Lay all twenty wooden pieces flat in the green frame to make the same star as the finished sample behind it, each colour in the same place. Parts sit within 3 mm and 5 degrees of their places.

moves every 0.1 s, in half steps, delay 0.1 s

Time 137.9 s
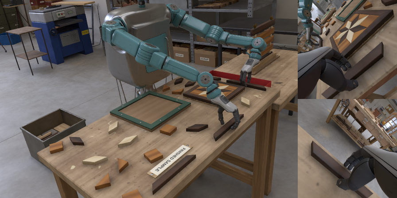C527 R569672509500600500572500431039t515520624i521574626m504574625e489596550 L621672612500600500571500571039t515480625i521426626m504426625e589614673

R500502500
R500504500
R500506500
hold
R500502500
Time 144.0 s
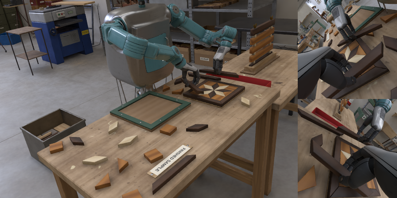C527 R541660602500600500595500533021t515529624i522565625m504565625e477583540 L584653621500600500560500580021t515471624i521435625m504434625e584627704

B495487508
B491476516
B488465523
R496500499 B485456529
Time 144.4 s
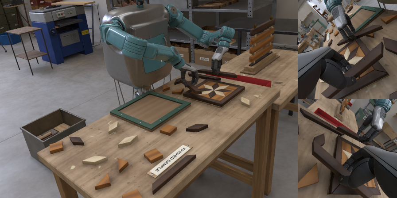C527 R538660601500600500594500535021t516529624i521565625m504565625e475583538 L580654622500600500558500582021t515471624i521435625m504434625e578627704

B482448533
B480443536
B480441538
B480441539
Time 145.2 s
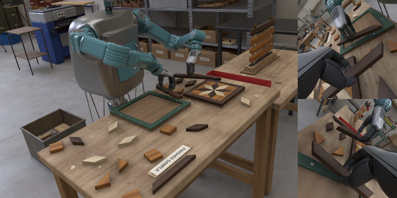C527 R506660589500600500584500554021t516529624i521565625m504565625e458583514 L543653618500600500539500592021t515471624i521435625m504434625e523627698

B490471519
B494482512
hold
hold
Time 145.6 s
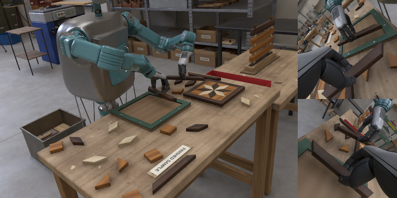C527 R497660584500600500581500559021t515529624i521565625m504565625e455584506 L533653616500600500533500594021t515471624i521435625m504434625e508627695

hold
hold
hold
hold
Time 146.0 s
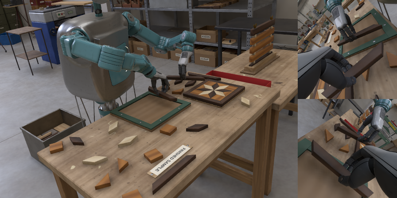C527 R498660585500600500581500559021t515529624i521565625m504565625e455584507 L533654616500600500533500594021t515471624i521435625m504434625e508627695

hold
R500510500
R498520499
R497528501
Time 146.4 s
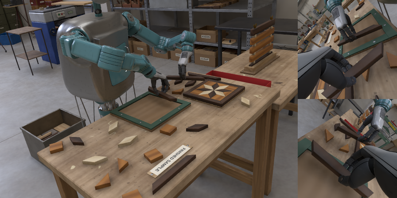C527 R498661584500600500581500559021t515529624i521565625m504565625e455584506 L533653616500600500533500594021t515471624i521435625m504434625e508627695

R499530502501498498500
R500526500
R501518498
R503512503500496500500
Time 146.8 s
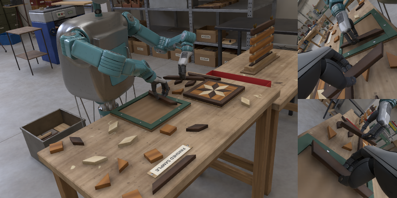C527 R498667584500600500580499560021t515529624i521565625m504565625e454590507 L533653616500600500533500594021t515471624i521435625m504434625e508627695

R508508507500492500500
R514504512500486500500
R517500516500482500500
R518500514500484500500
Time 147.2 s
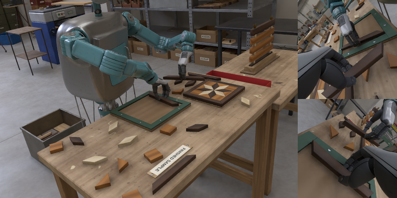C527 R499669586500600501576499564021t515529624i521565625m504565625e457589509 L533653616500600500533500594021t515471624i521435625m504434625e508627695

R513500510500488500500
hold
Li500506499m500504499
R502498501
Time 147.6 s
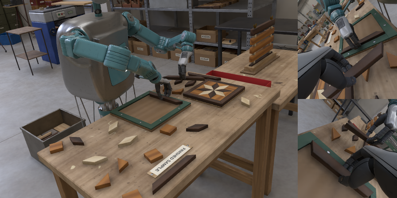C527 R502669588500600500570500571021t515528624i521564625m504565625e460585512 L533653616500600500533500594021t515471624i521435625m504434625e508627695

hold
Rt500507498i500496499m500498499
Rt500502500i500499500m500499500
R502500501500498500500t500499500i500501500m500501500
R500500500t500499500i500502500m500502500
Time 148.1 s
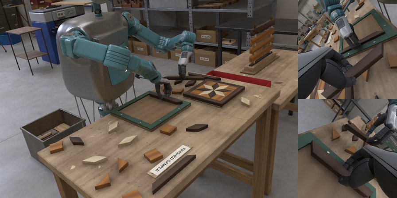C527 R502669588500600500570500571022t515528624i521564625m504565625e460585512 L533653616500600500533500594021t515471624i521435625m504435625e508627695

R500498500t500499500i500502500m500503500
R499484497t500498500i500503500m500503500
R500466489500504500500t500494500i500506500m500506500 L497500497
R499458461500514500500i500506500m500506500 L484500485500502500500
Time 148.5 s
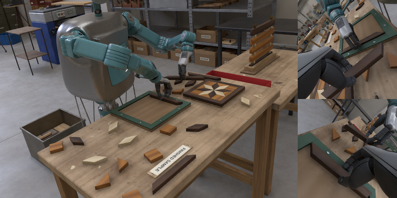C527 R502667588500600500570500572027t515526624i521567625m504568625e460584512 L533654616500600500533500594021t515471624i521435625m504435625e508627695

R499460426500524500500i500505500 L465498469500504500500
R499476394500532500500 L440498441500508500500
R500492377500538500500 L417500422500510500500
R499500368500540500500e417492443 L406500411500510500500
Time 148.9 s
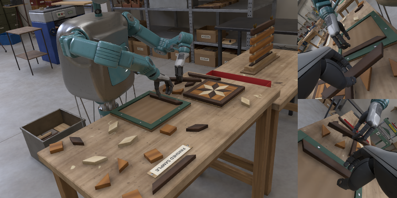C527 R502660574501600500580499560038t515520624i521573625m504574625e451578502 L526653609500600500536500593021t515471624i521435625m504435625e508629690

R499502368499540502500 L405498410500510500500
R501500369499540502500 L405498410500512500500
R501500369498542499500 L405500410500512500500
R499500368498542499500 L405500410497512501500
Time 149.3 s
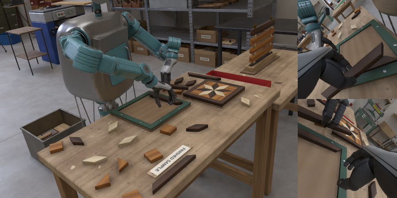C527 R502660546500600501594500534038t515520624i521573625m504574625e434577492 L506654590500600501544499590021t515471624i521435625m504435625e507634674

R498500370500540500500 L404500412497512501500
R500500371500540500500e446508485 L404498412500510500500e467508405
R501500369499540502500 L406500411500510500500e461504403
R499502368499540502500 L408508413500512500500e460498411
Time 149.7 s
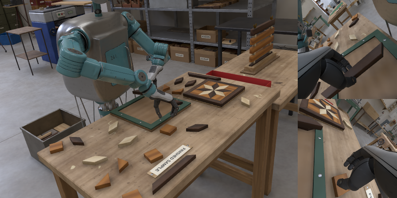C527 R502660518501600501600499504038t515520624i521573625m504574625e420578487 L486654571500600501551499586021t515471624i521435625m504435625e502636654

R501500369498542499500 L415518421497510501500e480484427
R500500371498542499500 L439534443497506501500e502476458
R501500369498540499500 L466544467498504499500e516478483
R501500369500540500500 L486534486e516486498
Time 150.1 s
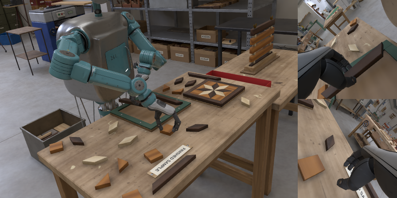C527 R502660486500600501595500470038t515520624i521573625m504574625e415578486 L468659554501600501557499582021t515471624i521435625m504435625e499632637

R500500371499540502500 L497516497499500502500e514492503
R498500370497542501500 L502504501
R499500373498540499500
R502504389498534499500
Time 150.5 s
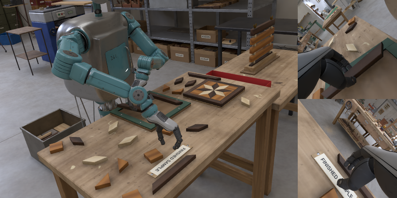C527 R502660462499600500584501446038t515520624i521573625m504574625e418579487 L467662553500600500557499582021t515471624i521435625m504435625e500631638

R501512412498528499500
R501518449498516499500
R502518479498506499500
R502512494
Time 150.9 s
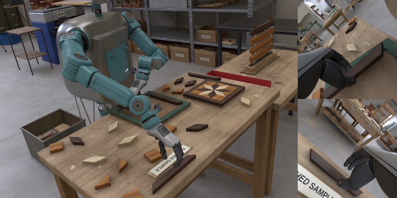C527 R502662443500600501572500430038t515520624i521573625m504574625e425583489 L467662553500600500557500582021t515471624i521435625m504435625e501631638

hold
hold
hold
R502508501 L502506501
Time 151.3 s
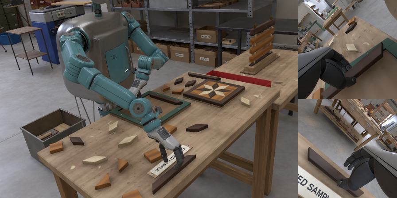C527 R503664442500600500571500430038t515520624i521573625m504574625e427585489 L467662553500600500557500582021t515471624i521435625m504435625e501631638

R504518501 L502512501
R504530501 L501518503
R502536501 L501520503499498502500
R500534500 L501520503
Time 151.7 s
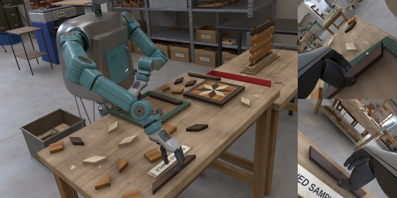C527 R503667443500600500571500430038t515520624i521573625m504574625e428587490 L467664553500600500557500582021t515471624i521435625m504435625e500632638

R500526500 L500518500
R500516500 L498512495501504498500
L493508491500510500500
L487504484498516499500e506482479
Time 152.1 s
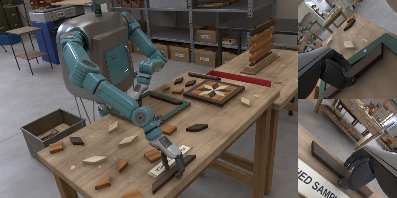C527 R503673443500600500571500430038t515520624i521573625m504574625e430591492 L467668553500600500557500582021t515471624i521435625m504435625e499633639

L484502481500518500500e512472470
L487498484500516500500e511472472
L491500490500512500500e507480481
L494500493e504488491
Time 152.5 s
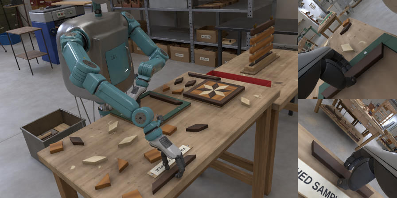C527 R503673443500600500571500430038t515520624i521573625m504574625e430591492 L464669549500600500567500574021t515471624i521435625m504435625e501627633

hold
hold
Rt500504500i500498500m500498500 Lt500493499i500504499m500502499
Rt500510500i500492500m500492500 Lt500498500i500501500m500501500e509492499
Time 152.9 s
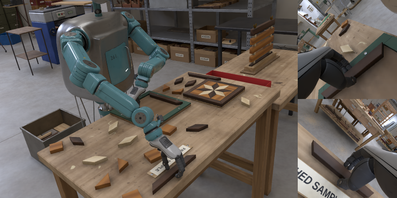C527 R503673443500600500571500430038t515520624i521573625m504574625e430591492 L464669549500600500569500573021t515472624i521436625m504435625e501627633

Rt500512500i500489500m500488500 Lt500501500i500499500m500499500
Rt500502500i500494500m500495500 L502496501i500498500m500498500e514484497
Rt501504499i500499500m500501500 L501482503t500501500i500498500m500498500e523474496
Rt501508497i500498499m500501499 L508466507t500502500i500497500m500497500e532466500
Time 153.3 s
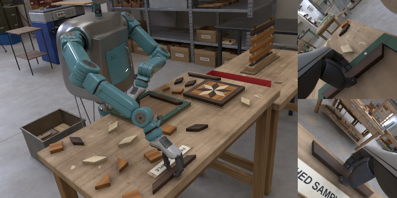C527 R503673443500600500571500430023t515528625i521566626m504566626e430591492 L464669549500600500569500573024t515474624i521434626m504434625e503625632

Rt501511497i499497499m500499499 L527458528t500506500i500493500m500494500e540470523
Rt501508498i499496498 L552460553t500506500i500493500m500494500
Rt501508498i499493498m500496499 L573476577
R500496500i500493498 L585492590
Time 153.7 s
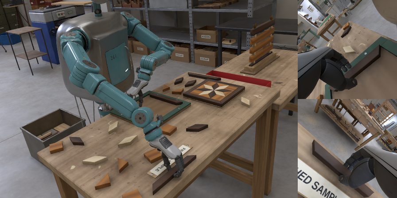C527 R503673443500600500571500430022t515530624i521567625m504567625e430591492 L471660557500600499568500573036t515478624i521427626m504428625e514619642

R500482500 L589498594e534504608
R499464504t500508498 L591500597502498501500t500501500e525500609
R500440522 L591502597e521488608
R500428548 L591502595
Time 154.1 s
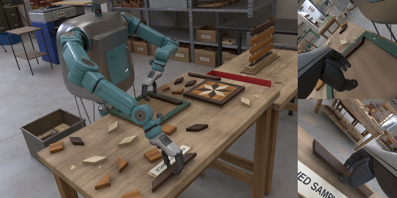C527 R503669443500600500571500430021t515530624i521566625m504567625e429588491 L488660574500600500568501573038t515480624i521426626m504427625e519619660

R501442584502500501500 L589502596
R500466614 L589500596
R501484627 L589500594500498500500
R501494632 L591500595
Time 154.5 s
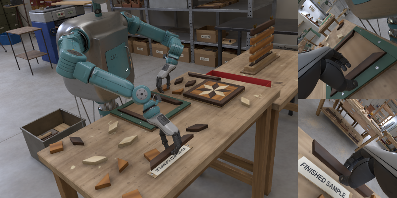C527 R503657462500600500571500430021t515530624i521566625m504567625e419577487 L509660597499600500568501574038t515480624i521426626m504427625e521613686

R500500634e512492503 L591502595
R500500634 L589502594503498499500
R501500632 L589500594
R501502632 L591500595
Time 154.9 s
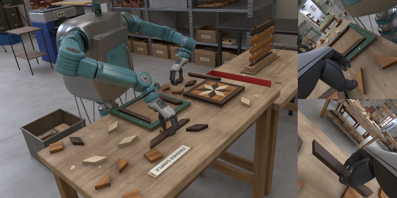C527 R503657487500600500571499430021t515530624i521566625m504567625e421576488 L526660615500600499567501575038t515480624i521426626m504427625e519609697

R501500632 L591500597e496474533
R501500632 L589500596e500476522
R501500632 L591500595501498498500e503480510
R501500632 L589500594
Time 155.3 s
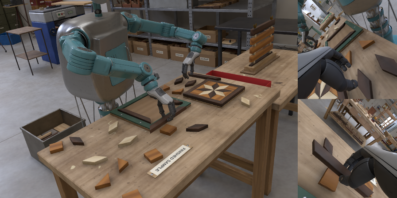C527 R503657519500600500571500430021t515530624i521566625m504567625e437578493 L547660639500600500566501575038t515480624i521426626m504427625e518603705

R500502629 L586500591
R500506618 L578506581
R500518586e562518549 L555516556
R501530552 L529524531503500499500
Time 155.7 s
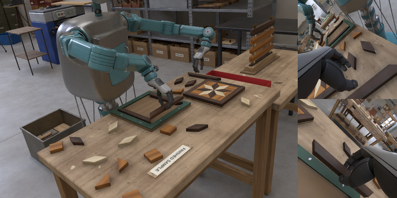C527 R503658545500600500571500430021t515530624i521566625m504567625e453582504 L564660657500600499565501576038t515480624i521426626m504427625e521602700

R499524523 L511518511
R500512506 L504508501
hold
R500500500500498500500
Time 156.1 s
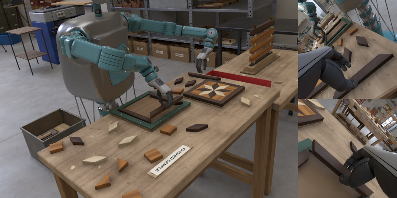C527 R503662549500600500571500430021t515530624i521566625m504567625e455585507 L567663660500600500566500575038t515480624i521426626m504427625e521603698

hold
hold
R500508500498500499500 L500508500
R500514500496498499500 L500518500
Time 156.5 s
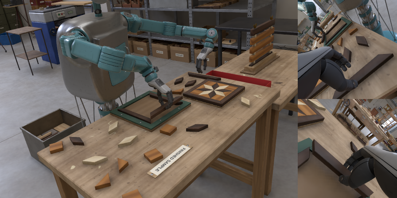C527 R503662549500600500572500430021t515530624i521566625m504567625e455585507 L567663659500600500566500576038t515480624i521426626m504427625e521603698

R500520500 L500530500
R500520500 L500536500
R497516503 L498534499
R496510505 L500528500
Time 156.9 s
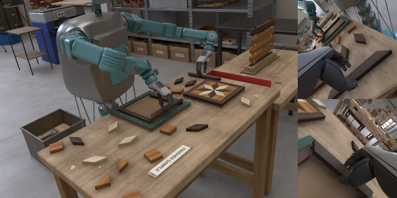C527 R503666549501600499572499431021t515530624i521566625m504567625e456587508 L567669660500600500566500576038t515480624i521426626m504427625e521605696

R496506505 L500516500
R496504505
R497504503 L500500500
R499508502
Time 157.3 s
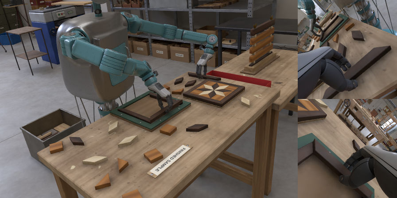C527 R502667550501600499572498431021t515530624i521566625m504567625e456588508 L567673659500600500566500576038t515480624i521426626m504427625e521607695

R501508498
R503504497
R503502497
hold
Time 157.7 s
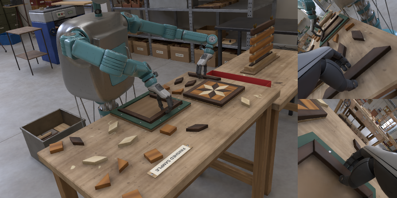C527 R502669550501600499572499431021t515530624i521566625m504567625e456589508 L567673660500600500566500576038t515480624i521426626m504427625e521607695

R501500498
hold
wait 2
Rt500504499i500497499m500498499 Lt500494500i500506500m500505500
Rt500501500i500500501m500499500 Lt500488500i500512500m500510501
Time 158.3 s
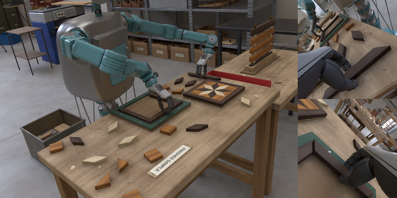C527 R502669550501600499572499431021t515530624i521566625m504567625e456589508 L567673660500600500566500576038t515480624i521426626m504427625e521607695

Rt500499500i500501500m500501500 Lt500488500i500512500m500511501
R500498500t500499500i500502500m500502500 Lt500497499i500503499m500501499
R499484497t500498500i500502500m500503500 Lt501495498i500503498m500499498
R495466491t500497500i500503500m500503500 Lt501490497i500505498m500500498
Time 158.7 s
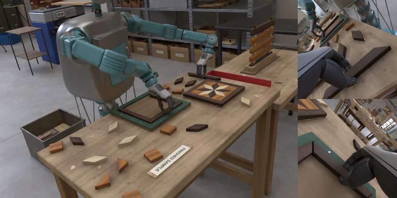C527 R502668549501600499572499431025t515528624i521568625m504568625e456589508 L567673659500600500566500576023t515473625i521435626m504434625e521607695

R478458468500502500500t500490500i500509500m500508500 Lm500502499
R458460438500506500500t500485500i500514500m500513500 Li499506499m500503500
R443474410500508500500t500481500i500518500m500517500 Li499507498
R434490396499508502500t500485500 L500496500i499508498m500504499
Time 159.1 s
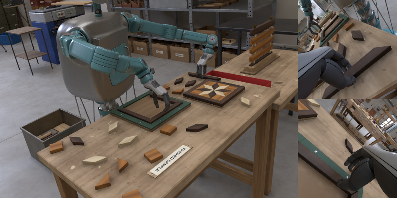C527 R497660540501600499571498429047t515517624i521579625m504579625e449583502 L567673660500600500566500576021t515471624i521435625m504434625e521607695

R427500391501510503500 L500482500t501491498i500508498
R427500391502510501500i500502500 L499464497500498500500
R427500391502510501500 L493442491500490500500
R431500393500508500500e354506476 L484430481500478500500e487470553
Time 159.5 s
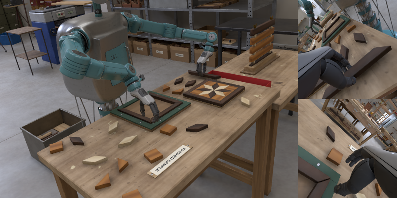C527 R482660517500600500566499425069t515505624i521589625m504588625e424580488 L567668659500600500565500576021t515471624i521435625m504434625e521605697

R440504407500508500500e370518491 L470442467500464500500
R452506427500508500500e405512501 L458464453500452500500
R471508458e451508504 L455484445499446502500
R490510483 L454494443497442501500
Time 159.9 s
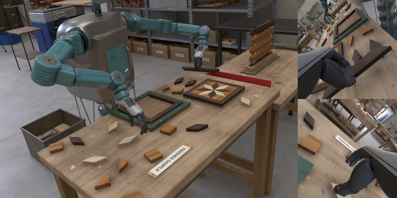C527 R470660499500600500562500421069t515505624i521589625m504588625e398581486 L560657651501600501540499591021t515471624i521436625m504434625e516600709

L453500445498442499500
L453502445498442499500
L453502445497444501500
L452500442499444502500
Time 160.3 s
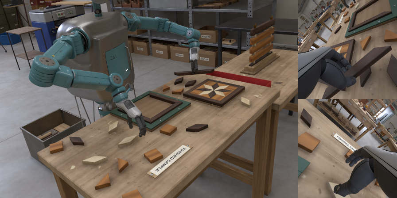C527 R469661498500600500561500421069t515505624i521589625m504588625e396582486 L550657639501600501499499600021t515471624i521436625m504434625e510598718

L451500444499442502500
L452500442498442499500
L453500445498444499500
L456498444500442500500
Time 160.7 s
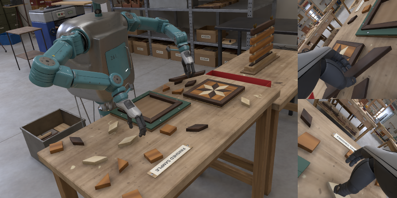C527 R469661498500600500561500421069t515505624i521589625m504588625e396582486 L540657627500600501460499591021t515471624i521436625m504434625e509599718

R500502500 L456498444500442500500
L456498444498442499500
L458500444498442499500
L459500447498446499500e512564406
